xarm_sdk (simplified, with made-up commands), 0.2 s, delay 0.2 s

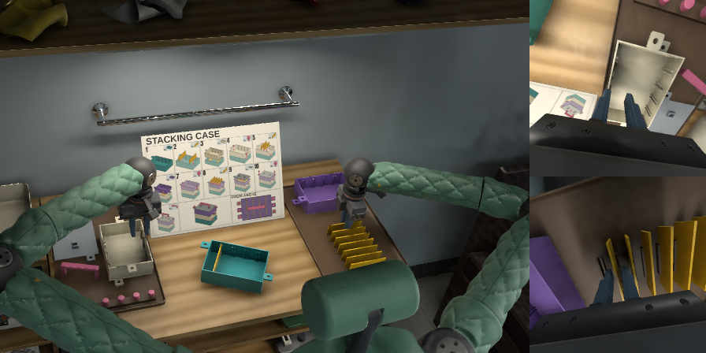R 696 -307 39, -1 0 -100, -100 -2 1, 16. L 729 315 96, 0 0 -100, -3 100 0, 25. Camera -627 538 1455, 71 -30 -64, -30 -95 11
right.set_servo_cartesian([695.8, -306.7, 38.8, 179.6, -0.1, -88.7])
right.set_gripper_position(122)
left.set_servo_cartesian([728.7, 315.4, 96.3, -179.9, 0.0, -178.3])
left.set_gripper_position(193)

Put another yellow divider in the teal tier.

right.set_servo_cartesian([696.0, -305.8, 38.7, 180.0, 0.0, -88.7])
right.set_gripper_position(35)
left.set_servo_cartesian([728.6, 315.6, 96.3, -179.9, 0.0, -178.2])
